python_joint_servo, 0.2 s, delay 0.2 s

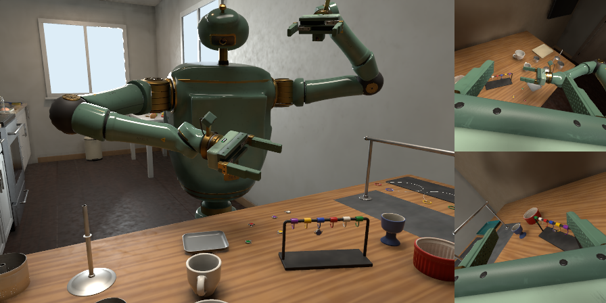R joints 91 54 -102 127 -7 -41 -52, 538 -86 196, 77 62 -13, 57 -77 -30, 110. L joints 103 56 -31 130 -107 88 12, 375 140 498, 60 -72 -34, -75 -66 6, 110. Torso joints 304. Camera 1128 -429 366, -90 38 -22, 39 92 0
right.servo_j([1.583, 0.947, -1.776, 2.216, -0.127, -0.721, -0.915])
right.gripper.move(0.110)
left.servo_j([1.804, 0.985, -0.535, 2.270, -1.872, 1.544, 0.213])
left.gripper.move(0.110)
torso.move(0.304)

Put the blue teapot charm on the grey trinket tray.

right.servo_j([1.611, 0.845, -1.797, 2.221, 0.061, -0.953, -0.944])
right.gripper.move(0.093)
left.servo_j([1.803, 0.986, -0.534, 2.270, -1.871, 1.544, 0.212])
